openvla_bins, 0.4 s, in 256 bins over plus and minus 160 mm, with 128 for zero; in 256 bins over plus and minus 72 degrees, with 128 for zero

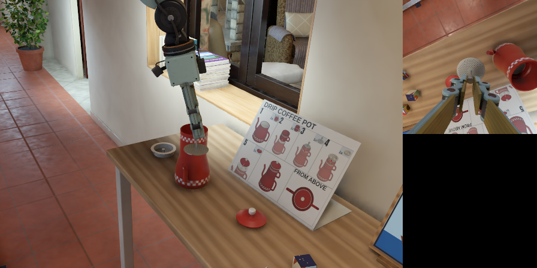R -11 -14 1185, 20 88 42, -3 -43 90, 14. Camera 774, 4 -90 -43

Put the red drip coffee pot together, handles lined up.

125 82 183 128 118 124 0
